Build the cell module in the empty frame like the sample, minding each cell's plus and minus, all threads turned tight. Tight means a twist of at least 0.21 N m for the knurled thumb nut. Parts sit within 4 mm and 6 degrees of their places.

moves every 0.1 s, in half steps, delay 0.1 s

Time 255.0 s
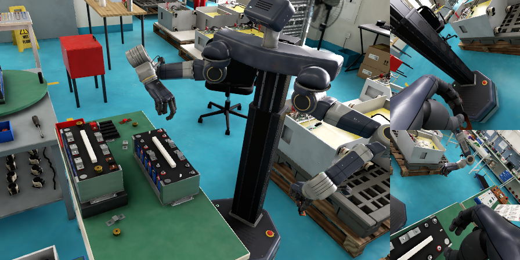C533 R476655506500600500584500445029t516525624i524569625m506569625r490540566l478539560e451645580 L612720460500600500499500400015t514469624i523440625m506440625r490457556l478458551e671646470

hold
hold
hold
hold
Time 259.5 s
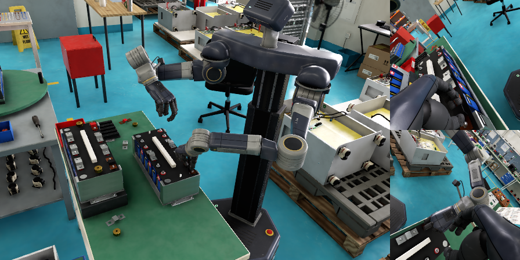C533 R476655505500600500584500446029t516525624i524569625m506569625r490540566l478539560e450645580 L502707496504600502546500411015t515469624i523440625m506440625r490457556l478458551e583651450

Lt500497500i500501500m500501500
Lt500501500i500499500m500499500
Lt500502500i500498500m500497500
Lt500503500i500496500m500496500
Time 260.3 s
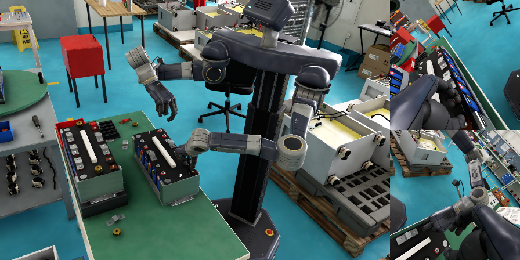C533 R476655505500600500584500446029t516525624i524569625m506569625r490540566l478539560e450645580 L502707496504600502545500411025t515472624i523434625m506431625r490458558l478459553e583651450

Lt500508501i500497501m500498500l500501502
R502500498500502500500 L505498497t500509501i500499500m500501500l501502504
R493514485500514500500 L513484491500498500500m500503500r500500502
R480530471500530500500 L523468481500496500500t500509501m500502500r500500502l501501503
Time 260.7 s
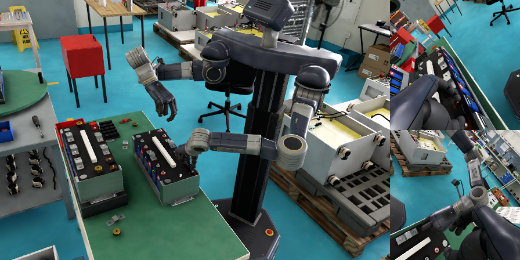C533 R475656505500600500583500445029t516525624i524569625m506569625r490540566l478539560e450645580 L502707496504600503546500411029t515474623i523431625m506429625r490459562l478461557e583651450

R466548452500548500500 L550462464500490502500t500504501r500500502e560476472
R455562438500562502500 L575464448498484502500t500497500r500500502l500500502
R450568430500568502500e505522503 L593468435498480502500t500495500
R447570429498572500500e505522497 L600470429500480502500r500500501
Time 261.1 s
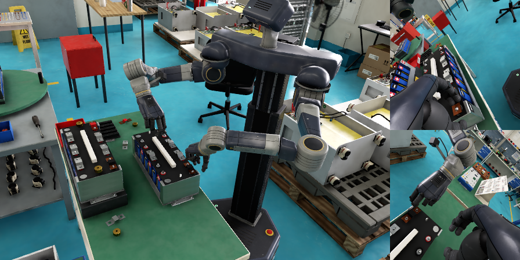C533 R465670491500600501550501413029t516525624i524569625m506569625r490540566l478539560e452651581 L517698485502600502556500417032t515478624i523432625m506431625r490459565l478461560e603646443

R445572427498572502500e505524485 L602470427500480500500
R443574428498572502500e503518473 L600472429500478500500t500499500
R443574428498574502500e503516463 L600472429498478500500t500499500
R445574427498574502500e504518448 L600472427498480500500
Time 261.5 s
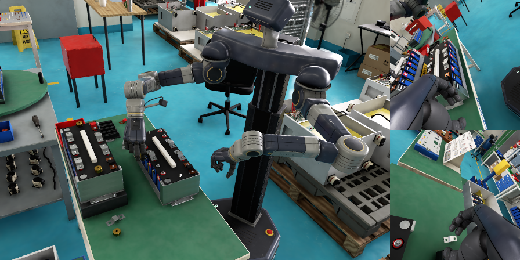C533 R452686475501600501497501400029t516525624i524569625m506569625r490540566l478539560e452655575 L539692469500600502569501427030t515476624i523432625m506431625r490459566l478461560e632644445

R445574427498574502500e506514436 L600472427498480498500
R445574427498572502500e510514425 L600472427500478498500
R445580429498570502500e518518415 L596472430500478500500
R450590434498566502500e527522409 L589476436498482500500
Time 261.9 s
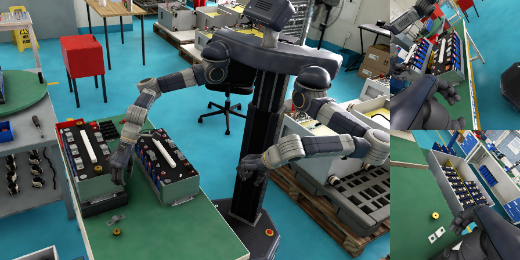C533 R440704459501600501445501416029t516525624i524569625m506569625r490540566l478539560e455659559 L561686452500600501580501440030t515475624i523432625m506431625r490459566l478461560e654642454

R462598450498552502500 L572480449498486500500
R473602469498534502500 L549486468500490500500
R487584486498518502500 L524492485500494498500
R495560497
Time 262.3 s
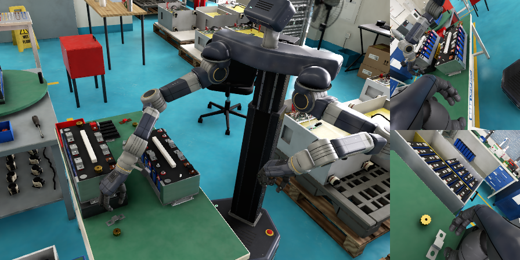C533 R434724450500600500424500435029t516525624i524569625m506569625r490540566l478539560e462665547 L573683444499600500584501446030t515475624i523432625m506431625r490459566l478461560e662641460

R498530502
R501508504
hold
hold
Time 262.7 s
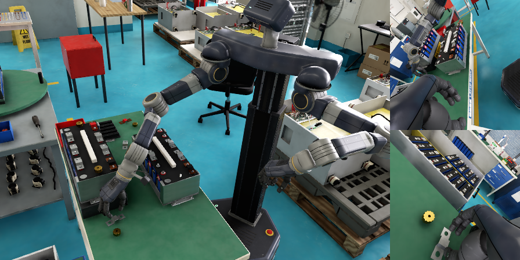C533 R434728450500600500424500435029t516525624i524569625m506569625r490540566l478539560e463667546 L573683444500600500584500446030t515475624i523432625m506431625r490459566l478461560e661641460

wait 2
R498498500 L499500504
hold
L498500502
hold
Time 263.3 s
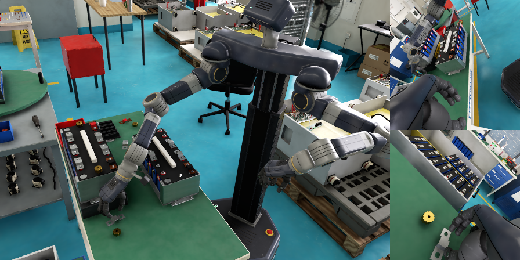C533 R433728450500600500424500435029t516525624i524569625m506569625r490540566l478539560e463667546 L572683444500600500584500446030t515475624i523432625m506431625r490459566l478461560e661641460

hold
R500518502
R500536502500502500500e510506488
R502540502e510506488
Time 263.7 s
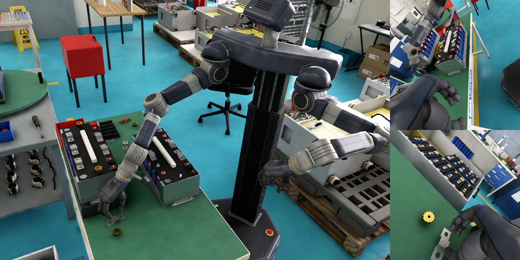C533 R433731450500600500424500435029t516525624i524569625m506569625r490540566l478539560e464668545 L572683444500600500584500446030t515475624i523432625m506431625r490459566l478461560e661641460

R502532502
R500518502
hold
L501498504
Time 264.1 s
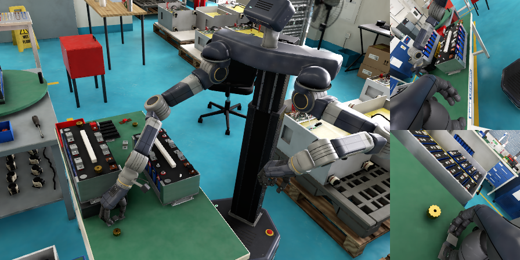C533 R433737450500600500423500436029t516525624i524568625m506569625r490540566l478539560e465669544 L572683444500600500584500446030t515475624i523432625m506431625r490459566l478461560e661641460

hold
Rt499504500i500497500m500496500
Ri500496500m500495500
Rt500504500i500496500
Rt500504500i500496500m500495500
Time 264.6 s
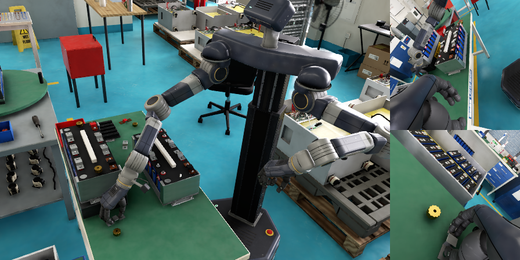C533 R433737450500600500424500436024t515527624i524566625m506566625r490540566l478539560e465669544 L572683444500600500584500446030t515475624i523432625m506431625r490459566l478461560e661641460

Rt500504500i500496500m500495500
Rt500499500i500496500m500495500
Ri500496500m500499500
Ri500495500m500501500
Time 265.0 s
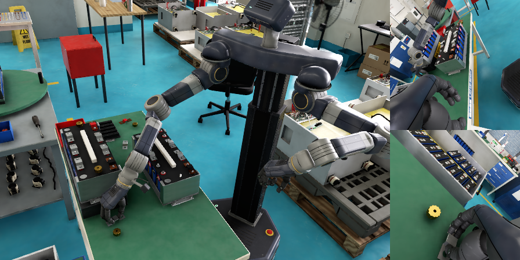C533 R433737450500600500424500436017t515529625i524561625m506561626r490540566l478539560e465669544 L572683444500600500584500446030t515475624i523432625m506431625r490459566l478461560e661641460

Ri500495500
Rt500503500i499500500m500499500
Rt501508498i499499499m500496499r500500499l501501499
Rt501513497i499498498m500494498r500500497l501500497
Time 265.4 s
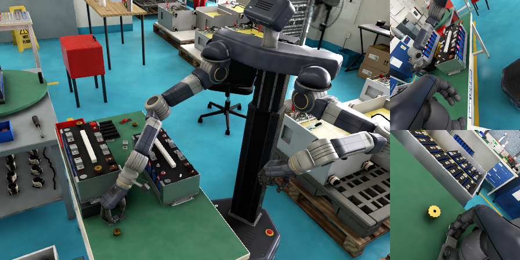C533 R433737450500600500424500436017t515527625i524559626m506561625r490540566l478539560e465669544 L572683444500600500584500446030t515475624i523432625m506431625r490459566l478461560e661641460

R500496502t501513497i499495498m500495498
R500478502t501511497i499494498r500500497l501500497
R500458502i499493498m499494497r500500497l501501497
R501448504
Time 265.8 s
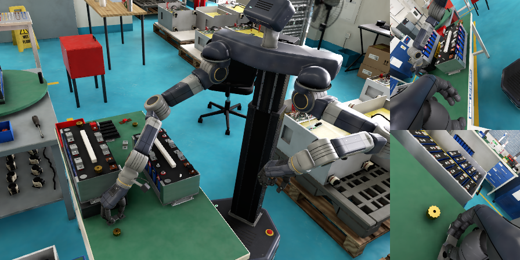C533 R433734450500600500423500436014t515530624i524560625m507560625r490540563l479539556e464668545 L572683444500600500584500446030t515475624i523432625m506431625r490459566l478461560e661641460

R501450504i499494498m499494498r500500497l500500498
R500468502m500495498r500500497l500500498
hold
Rr500501497l500501498
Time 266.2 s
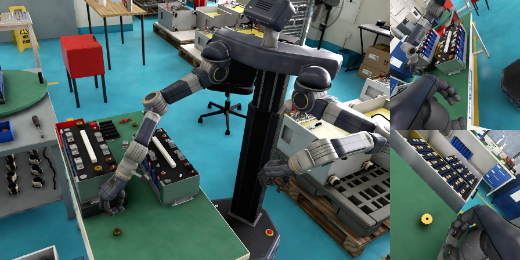C533 R433726450499600500424500436014t515530624i524559625m506559625r490540560l479540554e462666546 L572683444500600500584500446030t515475624i523432625m506431625r490459566l478461560e661641460

hold
hold
hold
R502476502r500501499l500501499
R503448504500498500500e488478500
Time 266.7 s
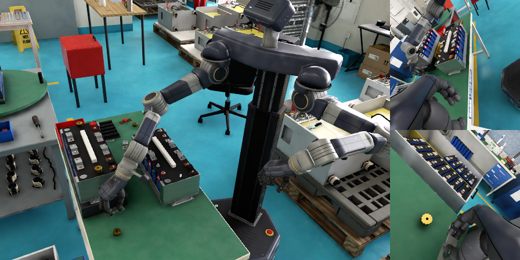C533 R433724450500600500423500436014t515530624i524559625m506559625r490541557l478541552e462665546 L572683444500600500584500446030t515475624i523432625m506431625r490459566l478461560e661641460

R506418509500494500500e478464512
R516402519500486500500r499502499e474464525
R536410540500466500500e474478554
R555430563500446498500e475490580
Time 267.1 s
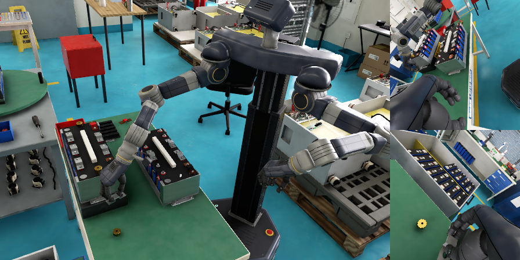C533 R438705454499600500433500426014t515530624i524559625m506559625r490543556l478541551e456659554 L572683444500600500584500446030t515475624i523432625m506431625r490459566l478461560e661641460

R566458575500434498500e483502591
R570482578500430500500e493510589
R572492577500430500500
R572496577502430498500
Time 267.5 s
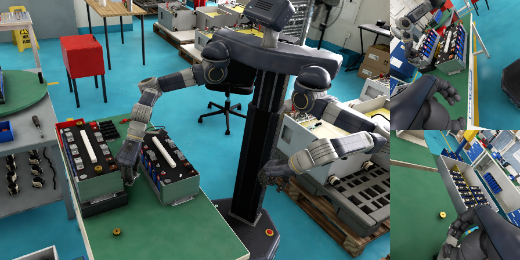C533 R452699471499600500478499402014t515530624i524559625m506559625r490543556l478542551e454660574 L572683444500600500584500446030t515475624i523432625m506431625r490459566l478461560e661641460

R572498577502428498500
R570498576502430498500
R564502567500438498500e512510540
R554508557500448498500e510508531
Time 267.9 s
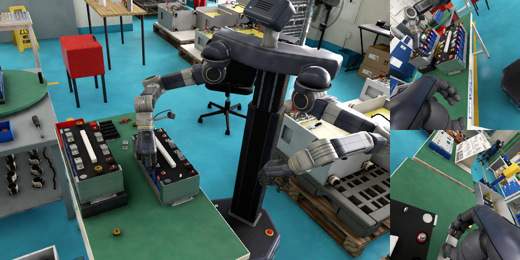C533 R466699485499600500524500403014t515530624i524559625m506559625r490543556l478542551e456663585 L572683444500600500584500446030t515475624i523432625m506431625r490459566l478461560e661641460

R536518540502464498500
R521524522502480498500
R510516508500490498500
R503506504
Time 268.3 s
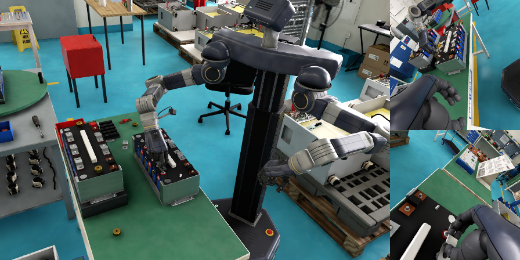C533 R473702493500600500546500411014t515530624i524559625m506559625r490543556l478542551e459666590 L572683444500600500584500446030t515475624i523432625m506431625r490459566l478461560e661641460

hold
hold
R500508502502502500500
R500516500
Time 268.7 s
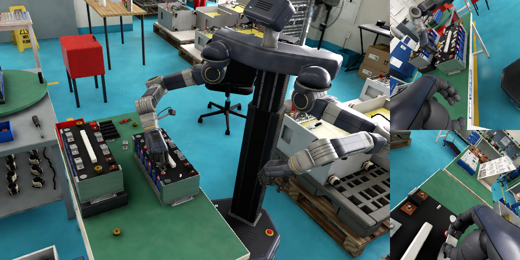C533 R473703493501600500546500411014t515530624i524559625m506559625r490543556l478542551e459667590 L572683444500600500584500446030t515475624i523432625m506431625r490459566l478461560e661641460

R500518500
R500516500500500498500
R500510502
hold
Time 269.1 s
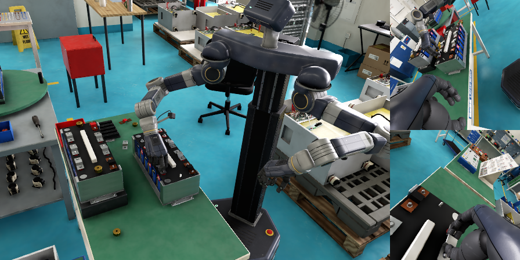C533 R473707492502600501546500411014t515530624i524559625m506559625r490543556l478542551e460669590 L572683444500600500584500446030t515475624i523432625m506431625r490459566l478461560e661641460

hold
hold
Rt500506499i500497499m500498499
Rt500501500i500500501m500499500
Rt500498500i500502500m500501500
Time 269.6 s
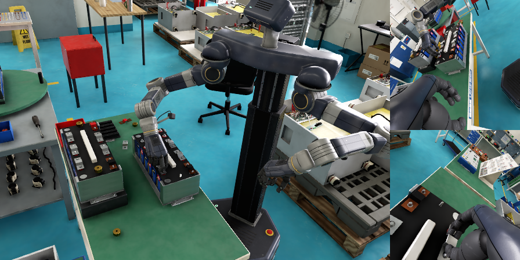C533 R473707493502600501546500411015t515529624i524559625m506560625r490543556l478542551e460669590 L572683444500600500584500446030t515475624i523432625m506431625r490459566l478461560e661641460

Rt500497500i500503500m500503500
Rt500496500i500504500m500504500
Rt500494500i500507500m500508500r500499502l500499501
Rt500493500i500506500r501497503l501497503
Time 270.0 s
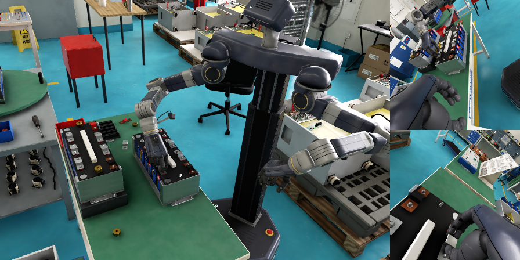C533 R473707492502600501546500411019t515528624i524562625m507562625r490543556l478542551e460669590 L572683444500600500584500446030t515475624i523432625m506431625r490459566l478461560e661641460

Rt500493500r500499505l501498505
Rt500493501i500502500r500499503
Rt500493501i500501500r500501505
R500488502r500499505l500500502
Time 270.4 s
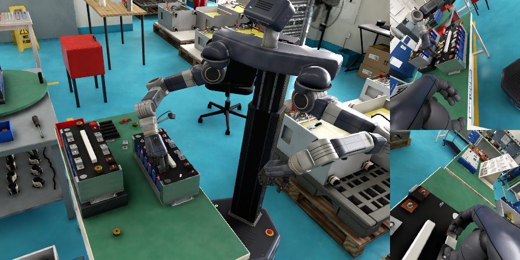C533 R473707492502600501546500411028t515525624i524568625m507569625r490541560l479539555e460669590 L572683444500600500584500446030t515475624i523432625m506431625r490459566l478461560e661641460

R499468504
R501454504t500495501r500499503l500500502e485472495
R502448502t500504500
R502458500l501500502
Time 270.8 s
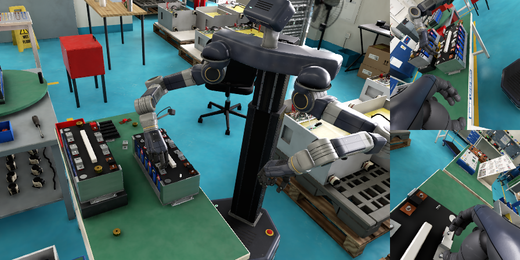C533 R473700493502600501546500411035t515518625i524569625m507569625r490540566l478539558e457664589 L572683444500600500584500446030t515475624i523432625m506431625r490459566l478461560e661641460

Rt500506500
R500496502t500503500
hold
hold
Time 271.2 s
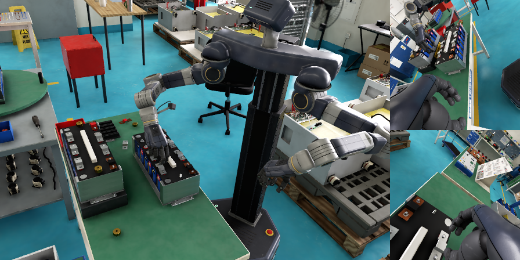C533 R473696492502600501546500411029t515524625i524569625m507569625r490540566l479539559e457663589 L572683444500600500584500446030t515475624i523432625m506431625r490459566l478461560e661641460

B500499497
B499498487
B499496472
B498493458
